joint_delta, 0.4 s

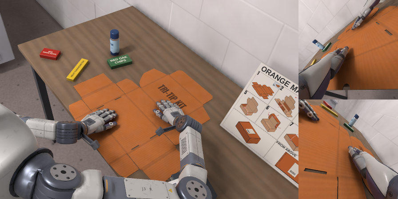R joints 60 49 -77 79 105 -32 -42, 638 -216 787, 15 17 -97, 62 75 23, 30, tips 55 104 74, 27 145 95, 3 154 102, -17 145 98, -40 121 88. L joints 28 14 -70 117 -17 -97 68, 439 -22 787, 24 0 -97, -97 -1 -24, 29, tips 56 -104 74, 26 -143 97, 7 -153 102, -18 -145 98, -39 -120 88. Torso joints 646. Base. Camera -109 -531 1798, 60 33 -73, 54 -84 7

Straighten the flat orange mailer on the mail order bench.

R521435503397550448425496t500500500i500500500m500494506r500500500l499502497 L509471516459512491503485i500500500m499509509r500500500l499498497 B500500500
